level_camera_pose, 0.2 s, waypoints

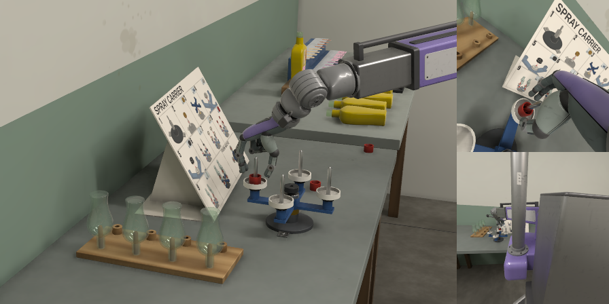R 73 597 1583, 0 100 0, -89 0 46, 44, tips 15 18 122, 23 76 122, 6 77 123, -8 30 71, -18 31 64. Base. Camera 720, 1 33 94, 100 -2 0
R518649646500600500411500546044t500500500i500500500m500500500r500500500l500500500 B500500500

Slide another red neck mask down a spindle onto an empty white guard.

R518640647500600500410500544038t500503500i501498501m500497500r499500504l501500504
